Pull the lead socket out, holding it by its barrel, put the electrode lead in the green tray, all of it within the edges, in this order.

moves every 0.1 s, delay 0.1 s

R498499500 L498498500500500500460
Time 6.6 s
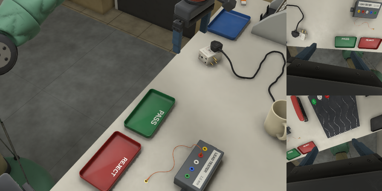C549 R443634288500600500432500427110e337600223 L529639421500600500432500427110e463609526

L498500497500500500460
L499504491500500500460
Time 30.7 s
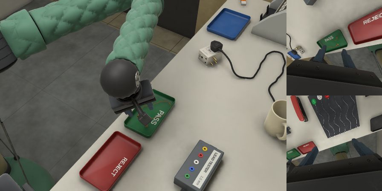C549 R443634288500600500432500427110e337600223 L495674389520592533406527481050e497635496

L499478500e498482497
L499487500e499489497
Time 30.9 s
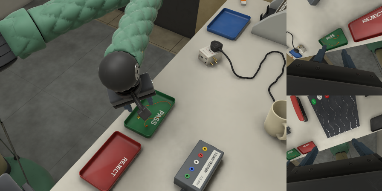C549 R443634288500600500432500427110e337600223 L495669389520592533406527481050e496631496

hold
hold
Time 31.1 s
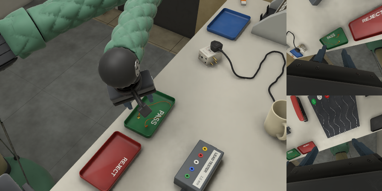C549 R443634288500600500432500427110e337600223 L495667389520592533406527481050e495628496

hold
hold
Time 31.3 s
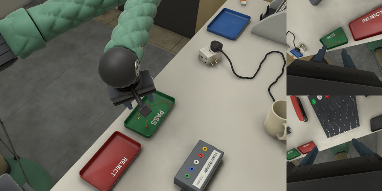C549 R443634288500600500432500427110e337600223 L495667389520592533406527481050e495628496

hold
hold
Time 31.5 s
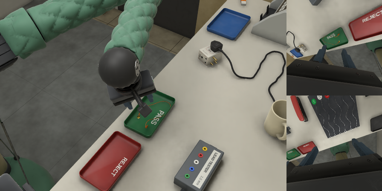C549 R443634288500600500432500427110e337600223 L495667389520592533406527481050e495628496

L499499499
hold
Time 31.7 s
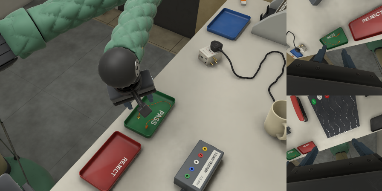C549 R443634288500600500432500427110e337600223 L495668389520592533406527481050e495628496

hold
hold
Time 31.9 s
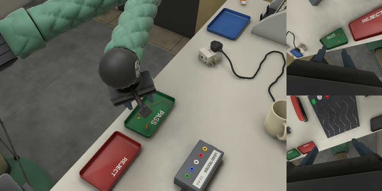C549 R443634288500600500432500427110e337600223 L495668389520592533406527481050e495628495

hold
L498498500
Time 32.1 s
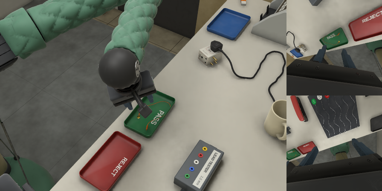C549 R443634288500600500432500427110e337600223 L495668389520592533406527481050e495628495

hold
hold
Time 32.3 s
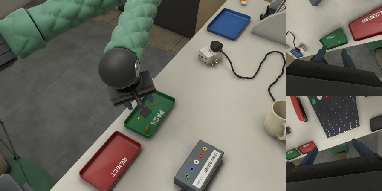C549 R443634288500600500432500427110e337600223 L495668389520592533406527481050e495628495

hold
hold
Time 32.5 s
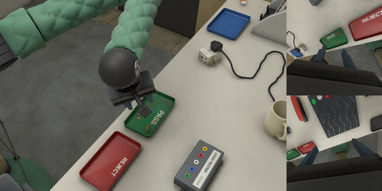C549 R443634288500600500432500427110e337600223 L495668389520592533406527481050e495628495

hold
hold
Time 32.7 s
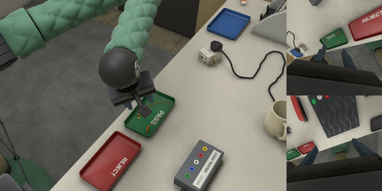C549 R443634288500600500432500427110e337600223 L495668389520592533406527481050e495628495

hold
hold
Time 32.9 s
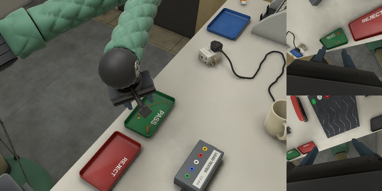C549 R443634288500600500432500427110e337600223 L495668389520592533406527481050e495628495

hold
hold
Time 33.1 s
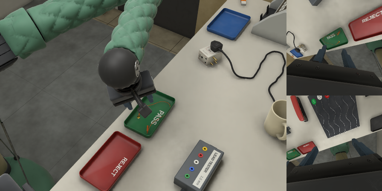C549 R443634288500600500432500427110e337600223 L495668389520592533406527481050e495628495

hold
hold
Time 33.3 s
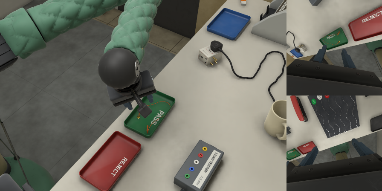C549 R443634288500600500432500427110e337600223 L495668389520592533406527481050e495628495

hold
hold
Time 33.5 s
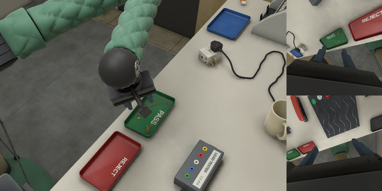C549 R443634288500600500432500427110e337600223 L495668389520592533406527481050e495628495

hold
hold
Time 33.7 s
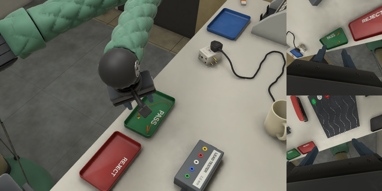C549 R443634288500600500432500427110e337600223 L495668389520592533406527481050e495628495

hold
hold
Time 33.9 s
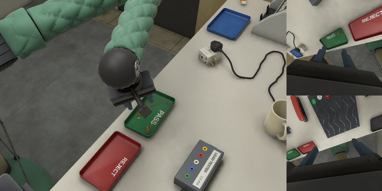C549 R443634288500600500432500427110e337600223 L495668389520592533406527481050e495628495

hold
hold
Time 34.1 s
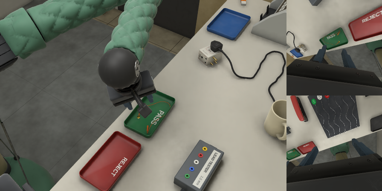C549 R443634288500600500432500427110e337600223 L495668389520592533406527481050e495628495

hold
hold
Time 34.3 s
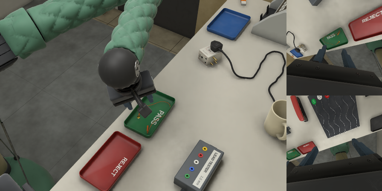C549 R443634288500600500432500427110e337600223 L495668389520592533406527481050e495628495

hold
hold
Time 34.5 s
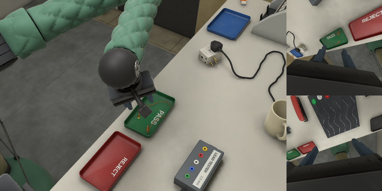C549 R443634288500600500432500427110e337600223 L495668389520592533406527481050e495628495

hold
hold
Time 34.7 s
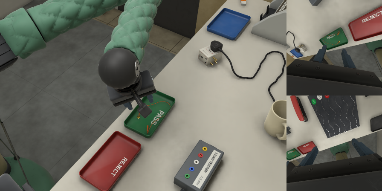C549 R443634288500600500432500427110e337600223 L495668389520592533406527481050e495628495

hold
hold
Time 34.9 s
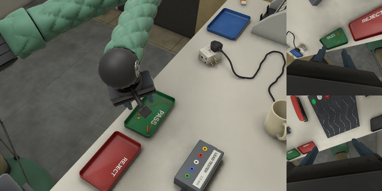C549 R443634288500600500432500427110e337600223 L495668389520592533406527481050e495628495

hold
hold
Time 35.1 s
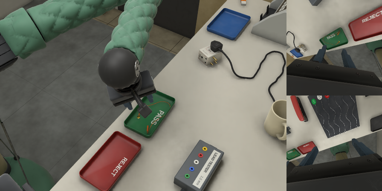C549 R443634288500600500432500427110e337600223 L495668389520592533406527481050e495628495

hold
hold
